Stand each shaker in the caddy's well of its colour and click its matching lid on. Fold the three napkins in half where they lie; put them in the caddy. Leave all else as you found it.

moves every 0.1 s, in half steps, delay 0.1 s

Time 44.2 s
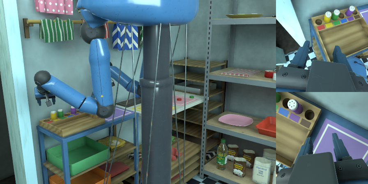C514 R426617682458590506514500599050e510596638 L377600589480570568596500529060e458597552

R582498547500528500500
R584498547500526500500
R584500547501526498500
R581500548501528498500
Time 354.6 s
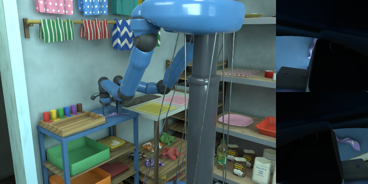C514 R467649685499600500458500591016e541595655 L444649675500600502542501409011e483591605

hold
R502516494498500499508 L504518491497500497508
hold
R504516495498500499508 L503518493499500497507
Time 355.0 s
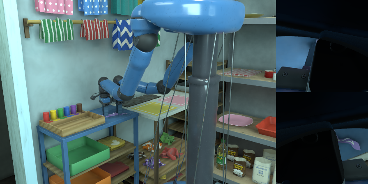C514 R467649685499600500458500591022e541595655 L444649675500600501542501409023e483591605

hold
R504516495498500499508 L504518491499500497508
hold
R504516495498500499508 L504518491499500497507
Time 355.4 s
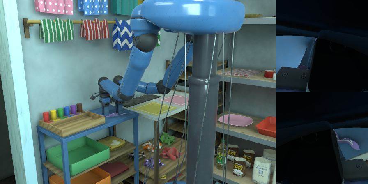C514 R466649685498600500458500591033e541595655 L444649675500600502542501409035e483591605

hold
R504516495498500499509 L504518491499498497508
hold
L503518493499500497500
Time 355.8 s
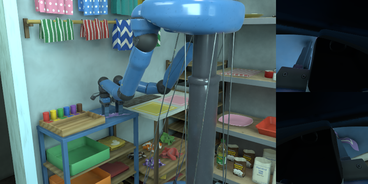C514 R467649685498600499458500591046e541595655 L444649675501600501542501409046e483591605

hold
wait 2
R502512494498500499504 L501514492499500497503
R502508494498500499504 L501508492499500497503
R503498497 L501496492499500497503
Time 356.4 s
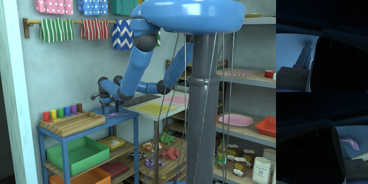C514 R467649685498600499458500591048e541595655 L444649675501600501542500409047e483591605

R503486499498500499497 L501484494502500496481
R501472498497500501500 L499470497
R501466494498500504490 L495464496501498498500
R503472484499500502482 L489466491499488497500
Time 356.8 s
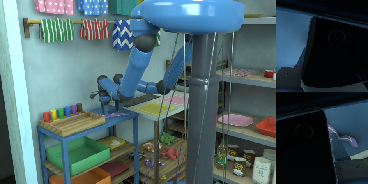C514 R467645684498600498458501591041e541596655 L444645674503600501542500409036e483592604

R504480476500498500500 L482472486501478498500
R504484471500496500500 L479476484500476500500
R505488469500496500500 L477480483500476500500
R505496469 L479484482500484500500
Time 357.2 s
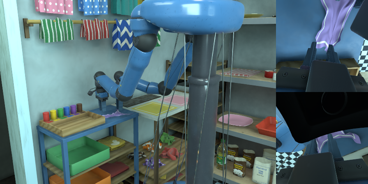C514 R468640679497600498457501590028e543597653 L440638671504600502555499417028e481591603

R505502474 L482492481
R503504484 L486496487500498500500
R502504490 L492498492
hold
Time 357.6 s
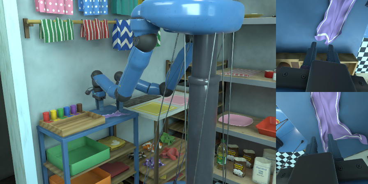C514 R468640674497600498456500590028e544598651 L436636667504600502560500420028e479592602

hold
R500500500500498500500
L500500500
hold
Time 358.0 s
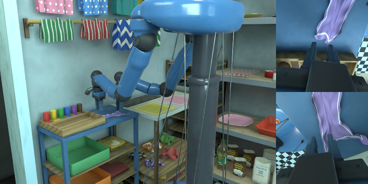C514 R469641674497600498455501589028e545598651 L436636667504600502560499420028e479592602

R500502500500500500494
R501506498500502500500
R502512496500504500500
R503522493500504500500
R501532492500504500500
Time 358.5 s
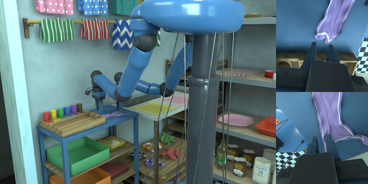C514 R469642673497600498457501590022e545598650 L436636667504600502560499420028e479592602

R502528494
R501516498
R500510500
R500508500
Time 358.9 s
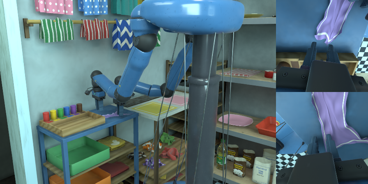C514 R469648672498600498458501591022e546599650 L436636667504600502560499420028e479592602

R500506500
R500504500499502502494
R499504502
R498504504500500500489
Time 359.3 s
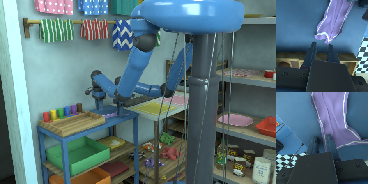C514 R469649672497600498459500591022e547599650 L436636667504600502560499420028e479592602

R498504504
R498504504500500500497
R498504506
R498504504500500500495
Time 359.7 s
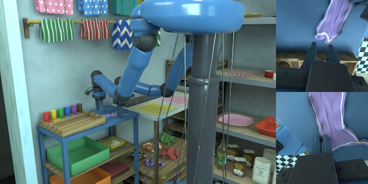C514 R468649673497600498459500591006e546599650 L436636667504600502560499420028e479592602

R498504506
R498504506
hold
hold
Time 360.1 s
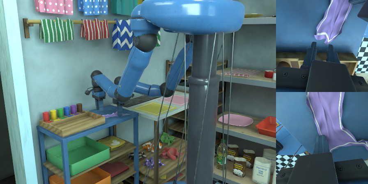C514 R468649674497600498459500591000e545598650 L436636667504600502560499420028e479592602

hold
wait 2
R501504503498498504500
R501504503498498506500
R502504501494498508500
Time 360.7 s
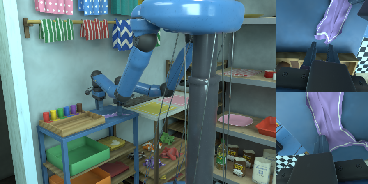C514 R468649674495600497458500591000e546599650 L436636667504600502560499420028e479592602

R502504501492496514500
R501504503492496518500
R501504503491496520500 L500500500500500500481
R501506503489496521500 L503500503501500498500
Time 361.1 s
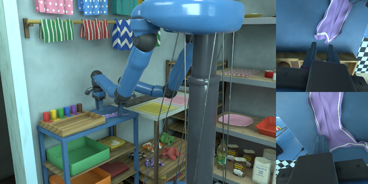C514 R468648674485598492456501590000e550600651 L436636667504600502560500420028e479592602

R501506503489496521500 L508502508502498496500
R501506503489496521500 L515502515504498495500
R501506503489496521500 L523502523506496492500
R501506503489496519500 L531502529509496489500
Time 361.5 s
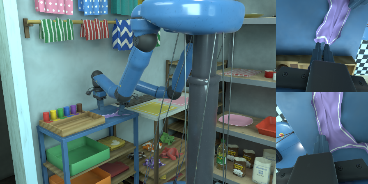C514 R468648674470594482453502588000e557603650 L439637669507600505561500421009e479592602

R501506503491496520500 L534502532512496488500
R501506503490496522500 L534502532510494487500
R501506503489496521500 L534500532511494485491
R502506501490496518500 L534502532513494486500
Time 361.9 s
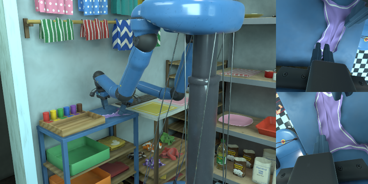C514 R468647674456586474450501587000e562604650 L446637676516598513564500423009e480591603

R502506501494496515500 L535506530513494486500
R501508503495498511500 L535512526510492487500
R499508502497500507500 L532516521509490489500
L528520516508490491500
